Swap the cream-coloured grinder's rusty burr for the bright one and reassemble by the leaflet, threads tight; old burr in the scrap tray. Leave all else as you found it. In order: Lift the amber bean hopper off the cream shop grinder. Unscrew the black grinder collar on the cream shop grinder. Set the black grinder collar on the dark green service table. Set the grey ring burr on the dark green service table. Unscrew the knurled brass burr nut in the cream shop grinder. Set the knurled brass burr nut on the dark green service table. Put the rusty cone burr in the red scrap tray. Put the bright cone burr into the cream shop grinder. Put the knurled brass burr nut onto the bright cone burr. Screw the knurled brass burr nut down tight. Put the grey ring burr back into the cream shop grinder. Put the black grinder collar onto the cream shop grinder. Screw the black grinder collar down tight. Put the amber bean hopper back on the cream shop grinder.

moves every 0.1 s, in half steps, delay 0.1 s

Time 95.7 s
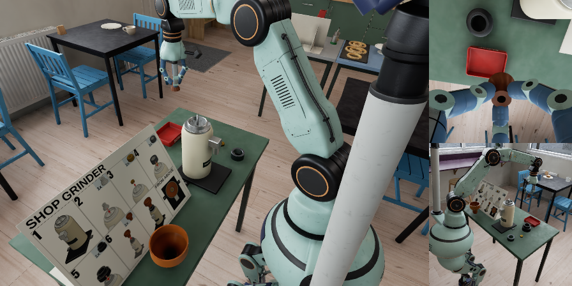C541 R466612463501600499427500432015t500485646i515508646m487507646e524541400

R467602552503494500500
R479612536501492502500
R489620518501492502500
R494622509501494502500
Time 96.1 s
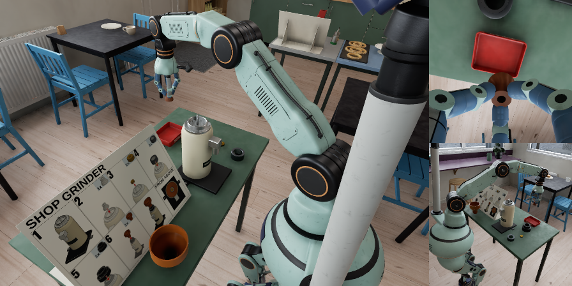C541 R458633475501600499431500428015t500485646i515508646m487507646e516559412

R497624502501494502500
R500620500501494502500
R502600499
R502572499
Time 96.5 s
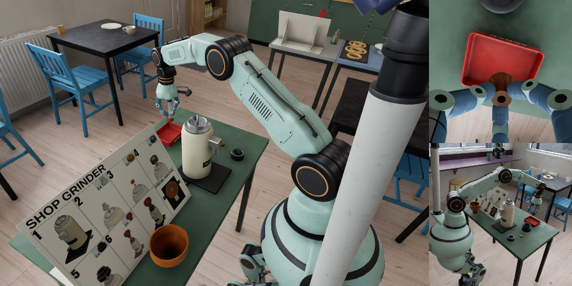C541 R457660476501600499434500425015t500485646i515508646m487507646e512569416

R499538498
hold
R500500500
hold
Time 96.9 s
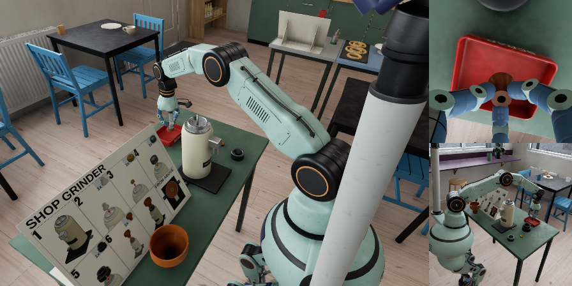C541 R457670476500600500434500425015t500485646i515508646m487507646e511573418

R500502500
R500520500
R500540500i486490492m515493491
R500542500
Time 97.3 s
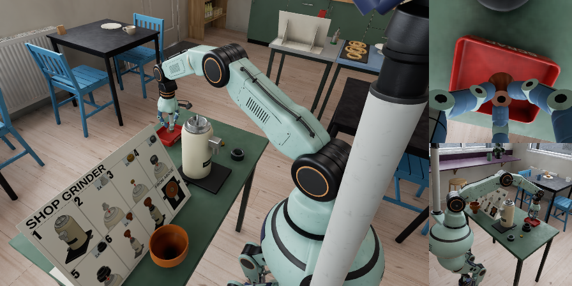C541 R457673476500600500434500425015t500485646i515508646m487507646e511574418

R500532500
R502522499
R500514500
R500506500
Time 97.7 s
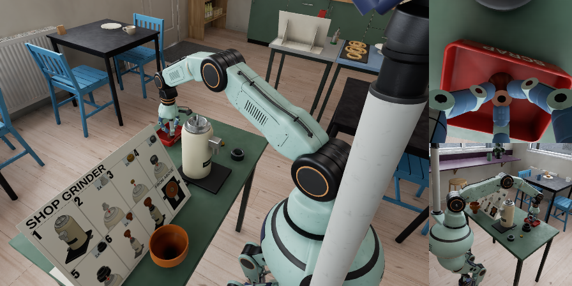C541 R457680476500600500434500425015t500485646i516507646m488508645e510578419

Ri485492492m513491493
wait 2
Rt500506497i492496496m507496496
R500502500t500500499i500499500m501500500
R500500500t500498500i502501500m498501500
R500494500t500496500i503502500m497502500
R498470497t500489500i509505500m490505500
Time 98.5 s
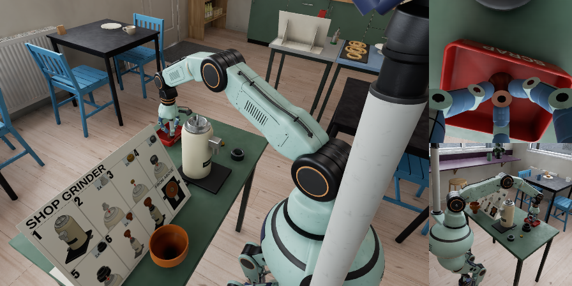C541 R457680476500600500434500425019t500483646i517509646m486509646e510578419

R494448489t500482500i514509500m484508500
R479454461500490500500t500486500i510507500m487507500
R460472430500480500500
R446488408500478500500
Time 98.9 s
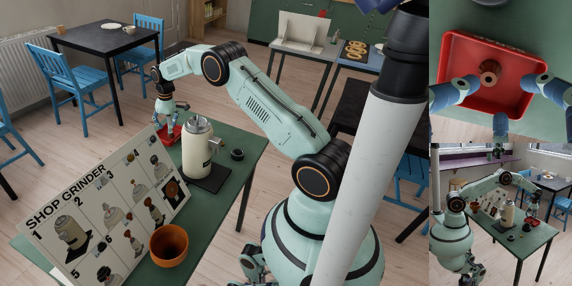C541 R454671470500600500438500422050t500467646i529516646m472516646e510572416

R438496394500478500500
R436500388500478500500m499500501
R438500389500478500500
R438500387499476498500
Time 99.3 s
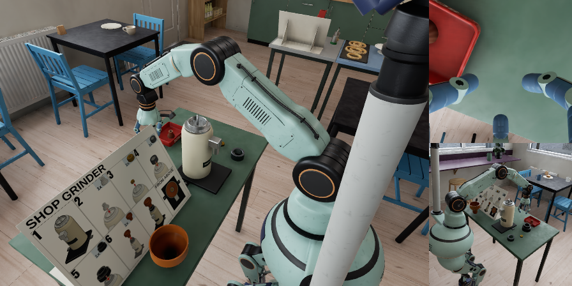C541 R441670447500600501452501412052t500466646i529517646m470517647e504566404

R436500388500476500500
R436502388498478501500
R438500389498478501500
R438500389500478500500
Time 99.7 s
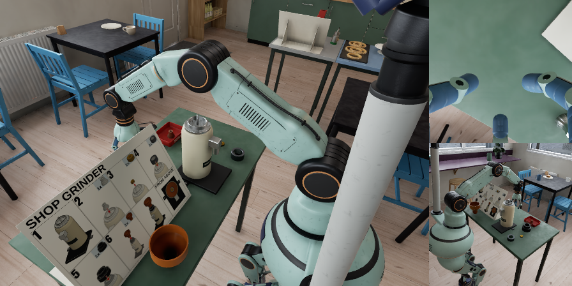C541 R427670422500600501468501405053t500466646i530517646m470517647e497565392

R438502389500478500500
R440504395498478501500
R444510402497476500500
R461524431498476501500
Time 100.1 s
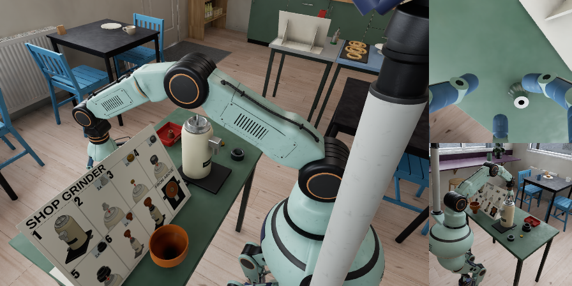C541 R414671399500600501485501401053t500466646i530517646m470517647e490568381

R481536464498480501500
R492524486500488500500
R498508497
hold
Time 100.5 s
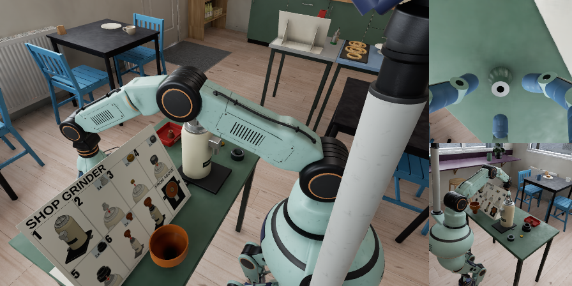C541 R410676391500600501497501400053t500466646i529517646m470517647e486575376

R501500502498500501500
hold
hold
R500514500t500505501i496498501m506497500
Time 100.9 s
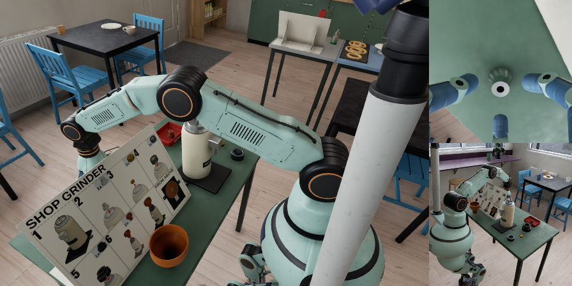C541 R410676391500600500497500400053t500466646i530517646m470517647e486574376

R500526500t500511501i491495501m511494500
R500524500t500511500i490494500m511494499
R500514500t500513500i489494500m512493500
Rt500504499i496498499m503498499
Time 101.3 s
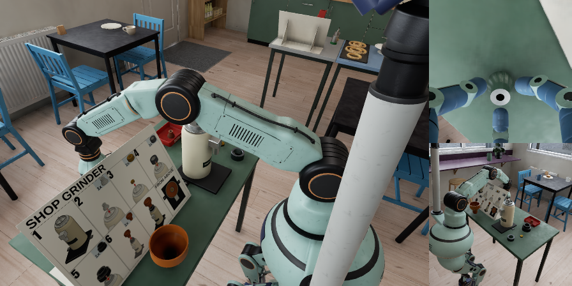C541 R410680391500600500497500400031t500476647i521512647m480512647e486577376

Rt500505498i494496497m506496497
Rt500505500i496497500m504498500
Rt500503501i497498501m503498501
Rt500497501i501501501m497502501
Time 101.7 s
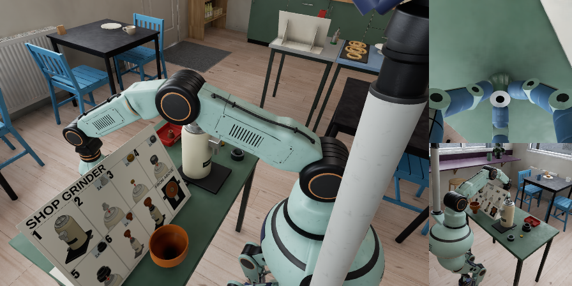C541 R410680391500600500497500400018t500483647i515509646m486508646e485577376

Rt500503498i495498497m505497497
R500500500t500509495i489494493m511494493
R500492500t500511495m512493494
R500464500t500509496i490494495m510494495
R500432500
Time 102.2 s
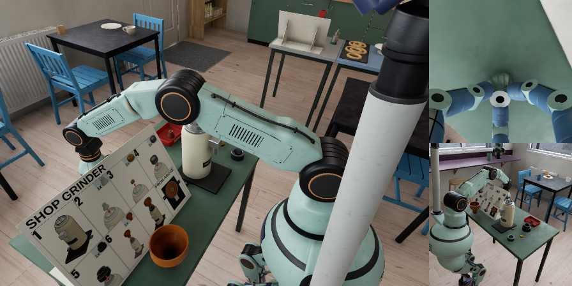C541 R410680391500600500497500400016t500484646i514508645m487508645e486577376

R498400501500502500500t500509496i489493495m511494495
R500382500500506500500t500511496i488492494m512493494
R500374500500508500500t500512495i486491492m514492492
R500374500500508497500
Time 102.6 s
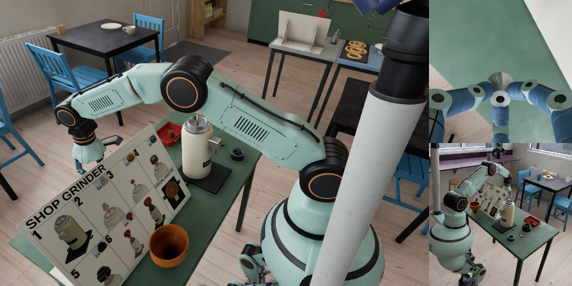C541 R410660391499600500495500400015t500484646i514508646m487508646e490566375

R500372500500508497500t500512494
R503374500500508500500
R514376505500508500500
R526378511499510498500
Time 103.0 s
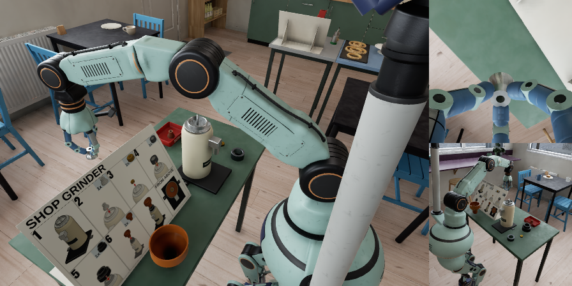C541 R410632391499600501489500401015t500484646i514508645m488508645e495557374

R544386519499510498500
R566400528500508500500
R589422536500508500500
R604444540499508498500
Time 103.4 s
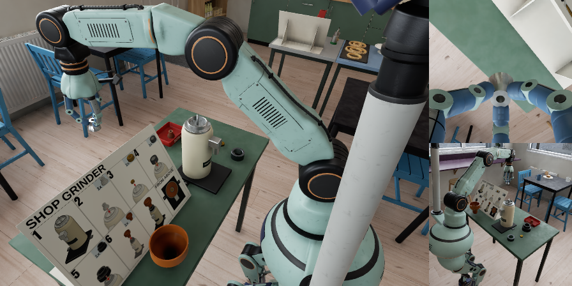C541 R420608395499600500482500402015t500484646i514508645m488508645e505545374

R613468545500508497500
R615488547500508497500
R617496547499508498500
R619498549499508498500
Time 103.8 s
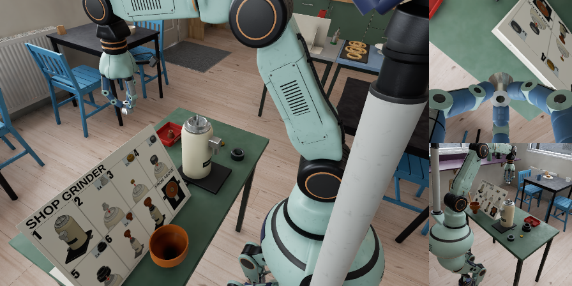C541 R444600405499600500476500403015t500484646i514508646m488508645e525529374

R620500548500508497500
R619500546500508497500
R616498546502508499500
R612500546502508499500
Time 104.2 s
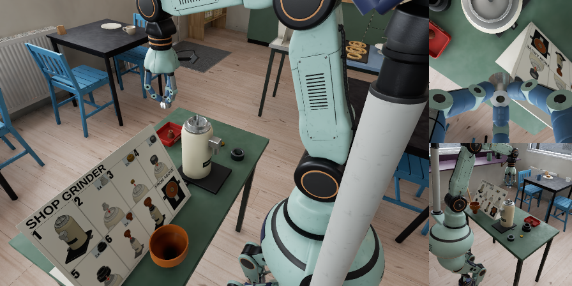C541 R470600415499600500470500405015t500484646i514508646m488508645e543520371

R593510538500508497500
R562524526500508497500
R531544515500508497500
R508554504502508499500
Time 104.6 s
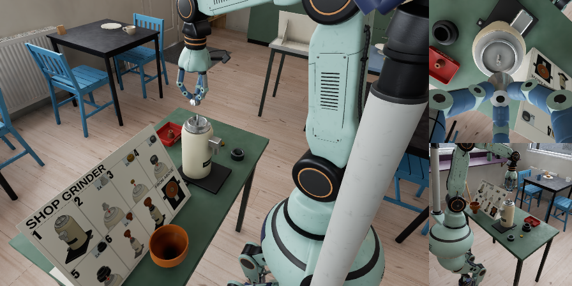C541 R490602423499600500464500407015t500484646i514508646m488508645e552517367

R500538500
R500514500500502500500
hold
hold
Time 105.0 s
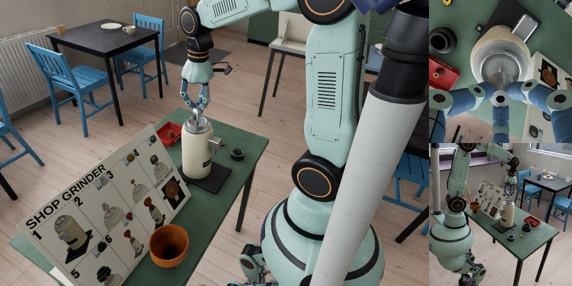C541 R491610424500600500461500408015t500484646i514508646m488508645e551517369

R500506500
R500516500
R498518501
R498514501
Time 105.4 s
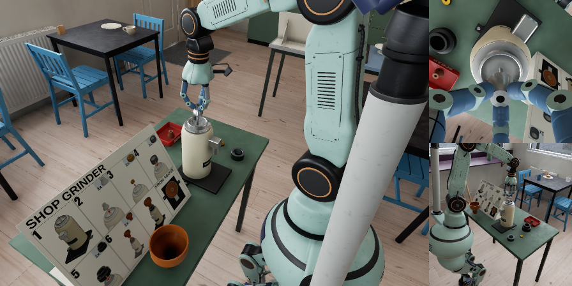C541 R491612424500600500461500408015t500484646i514508646m488508645e550518369

R500518500
R502522499
R502524499
R500524500
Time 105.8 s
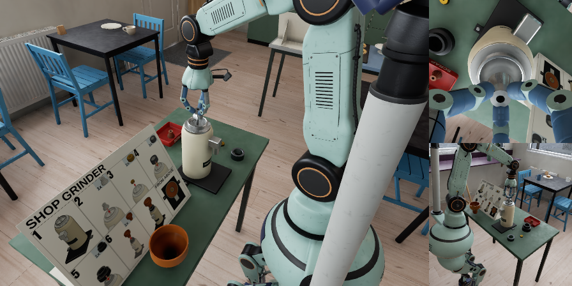C541 R491616424500600500461500408015t500484646i514508646m488508645e549518370

R500526500
R500524500
R500518500
R500512500
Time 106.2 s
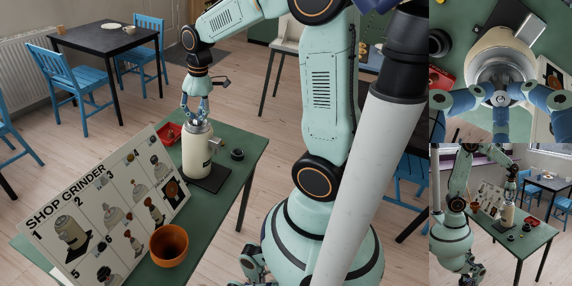C541 R491622424500600500461500408015t500484646i514508645m488508645e547519372

R500506500
R500502500
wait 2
Rt500506497i493495496m507495496
R500498500t500499500i499500500m501500500
R500496500t500498500i502501500m498501500
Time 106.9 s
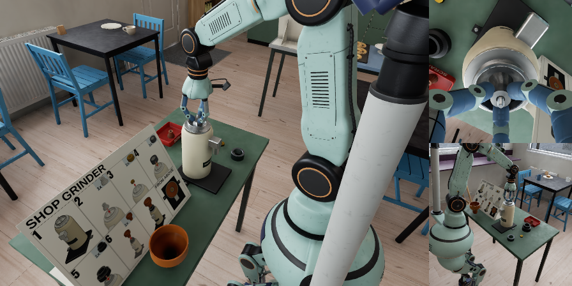C541 R491623424500600500461500408015t500484646i514508646m488508645e547519372

R500490500t500496500i503502500m497502500
R501464502500502500500t500490500i509505500m490506500
R506442508500508500500t500483500i516509500m483509500
R519448533500524500500i513507500
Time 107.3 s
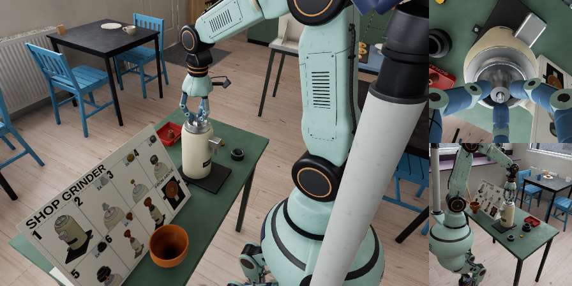C541 R491620424500600500460500408025t500478646i518511646m484510646e548519371

R537470563499538498500i508504500m491505500
R551490589499544498500
R562502606500546500500i501501501
R564522609502546499500m500500501
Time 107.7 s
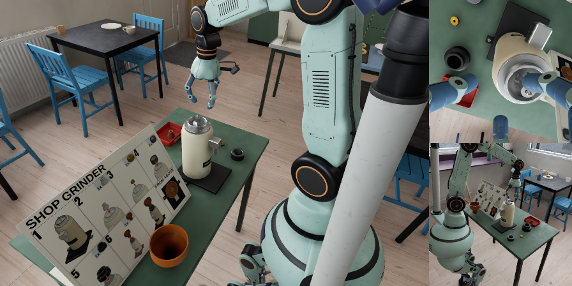C541 R498612437500600499439500421054t500465646i530517646m470518646e549519374

R560544605502546499500
R554572592502546499500
R543596575502546499500
R528614551502546499500
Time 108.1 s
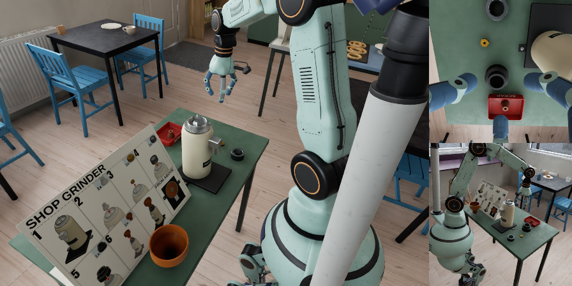C541 R511621459500600499415499447055t500464646i531518647m469518647e546524388

R518626531504546499500
R508632514504544499500
R502632503503544500500
R499636498502540499500
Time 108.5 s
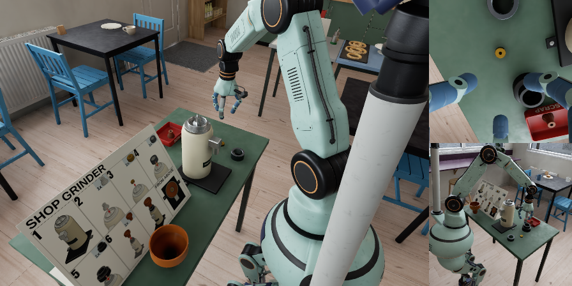C541 R516647467500600499402500479055t500464646i531518647m470518647e541533403

R499630498502532499500
R499610498501518502500
R499584498
R500544497
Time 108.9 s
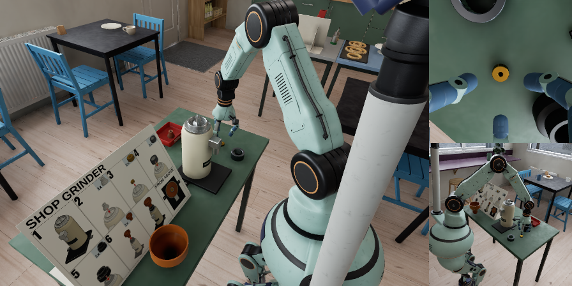C541 R516675468501600499400501503055t500464646i531518647m470518647e536546415

R500514497
hold
hold
R500512497t500505501i494497500m506497500
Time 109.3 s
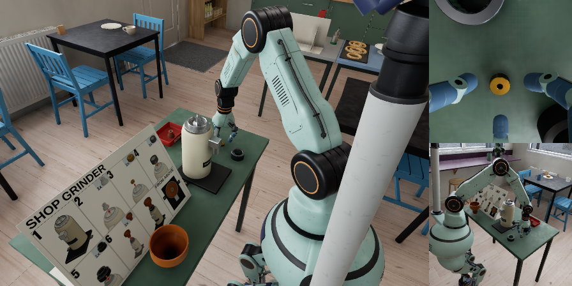C541 R516680467500600500400500503055t500464646i531518647m470518647e534549418

R504524495500502500500t500511501i489493500m511494500
R502524496t500512500i489493500m511493500
R502514499t500513500i489493500m511493500
R502506499t500504498i496498498m504497498
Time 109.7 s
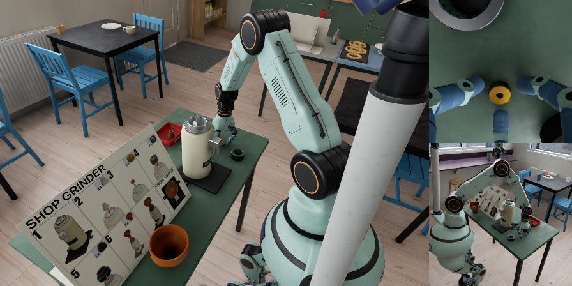C541 R516684467500600500400500503036t500474647i522513647m478513647e534551419

Rt500510496i487493494m512493494
R500502500t500517492i479488488m521488488
Rt500521490i475486484m525486484
hold
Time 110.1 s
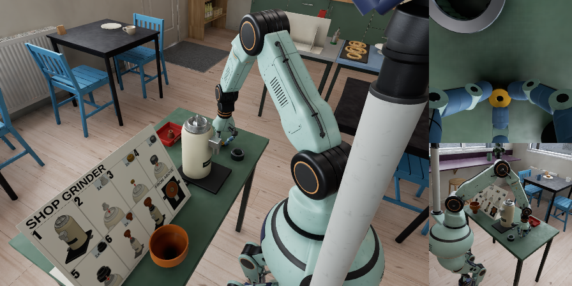C541 R516685466500600500400500503018t500482645i514508645m486508645e534552419

hold
R500498500i477486485
R500490500
R500468500
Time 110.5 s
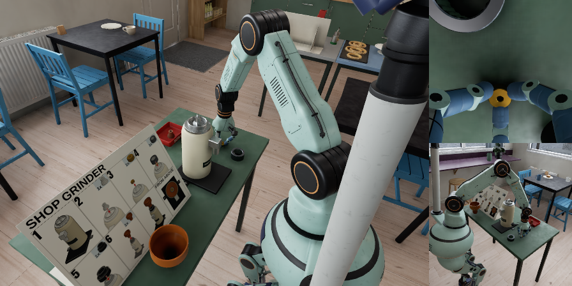C541 R516685466500600500400500503017t500483645i514508645m486508645e534551419

R500440500500496500500
R500410500500474500500
R500390500500450500500
R500382500499434498500
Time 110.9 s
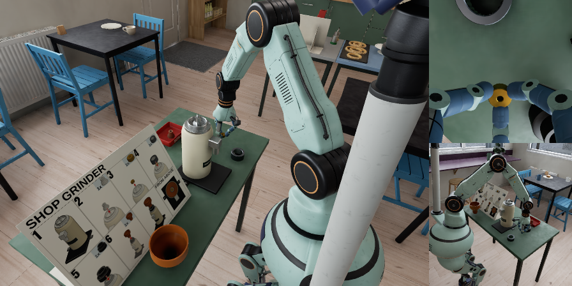C541 R516669467500600500400500490017t500483645i514508645m486508645e536544414

R500378500499428498500
R496380495499426498500
R493382490500426500500
R486384478498426501500
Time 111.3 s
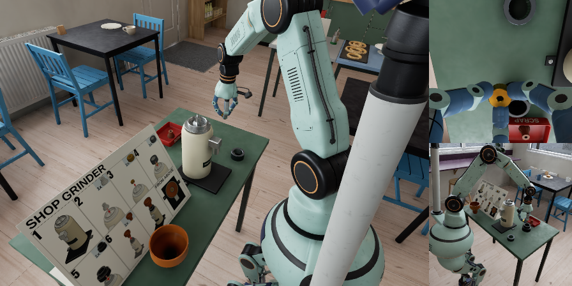C541 R516643466500600501420501440017t500483645i514508645m486508645e542532401

R478392464497426500500
R465404446499424498500
R455422429499424498500
R446450413497426500500
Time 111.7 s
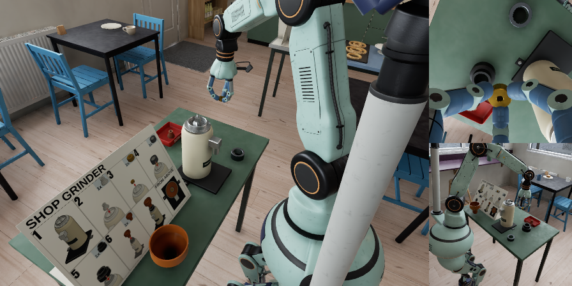C541 R510620456500600501465501406017t500483645i514508645m486508645e546523387

R440472403497426500500
R439488401498428501500
R439496401498426501500
R448500417498426501500
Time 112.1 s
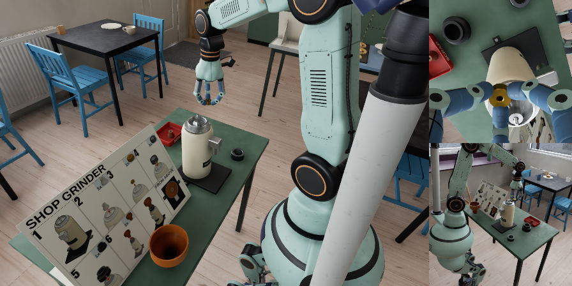C541 R497614435500600501521501402017t500483645i514508645m486508645e548519374

R462502439498432501500
R479502468497458500500
R493502490t500519490i477487485m522486485
R500502500498498501500
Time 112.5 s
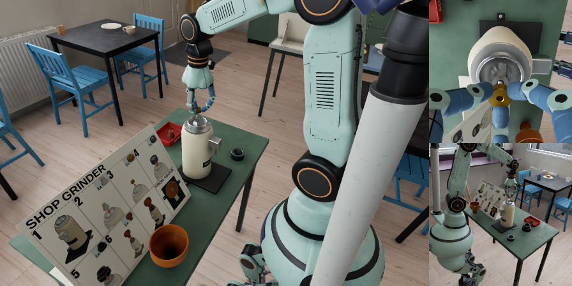C541 R491614424500600501557500418017t500483645i514508645m486508645e549518370

hold
R500500500
hold
R500508500
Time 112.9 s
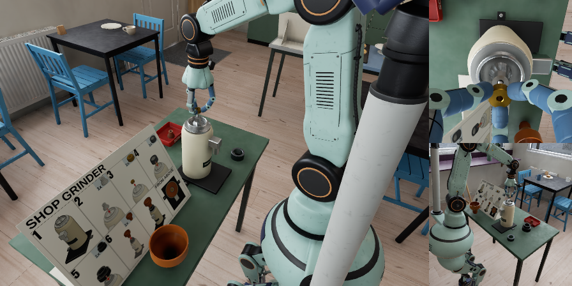C541 R491615424500600500557500418017t500483645i514508645m486508645e549518370

R500514500
R500516500
R500514500
R502512499
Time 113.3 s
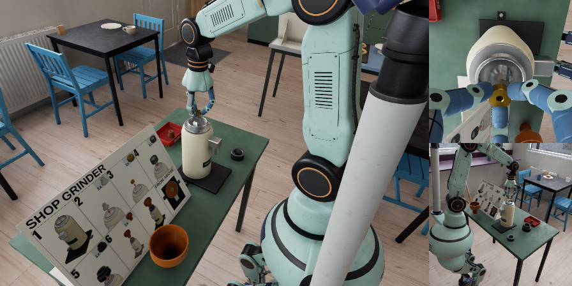C541 R491618424500600500557500418017t500483645i514508645m486508645e549518370

R500510500500502500500
R500506500500512500500
R500502500500526500500
R500502500500548500500
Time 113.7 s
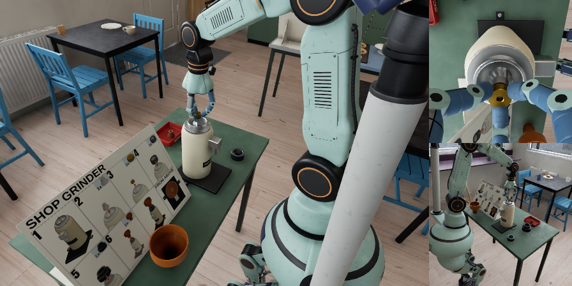C541 R491619424500600500552500414017t500483645i514508645m486508645e548518371

R500502500500570500500
R500502500500592500500
R498502501502608499500
R498502501502614499500i477486485m523487486
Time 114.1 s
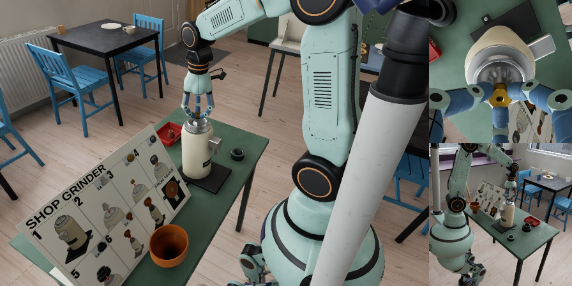C541 R491619424500600500497500400017t500483645i514508645m486508645e548518371

R500502500500616500500
R500502500501618502500
R500502500500618500500
R500502500500616500500
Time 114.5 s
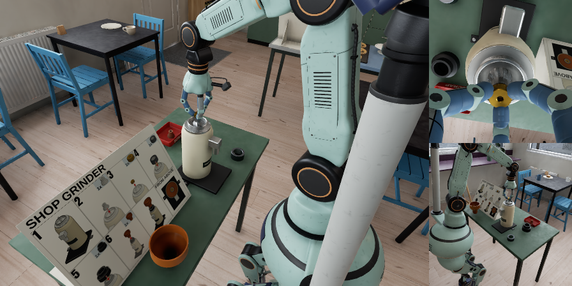C541 R491619424500600500421500438017t500483645i514508645m486509645e548518371

R500502500500616500500
R500502500500616500500
R500502500500616500500
R500502500502616499500
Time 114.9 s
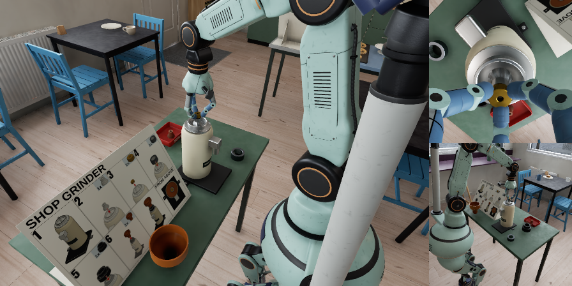C541 R491619424500600500402500520017t500483645i514508645m486509645e548519371

R500502500502616499500
R500502500500616500500
R500502500501618502500
R500502500501616502500
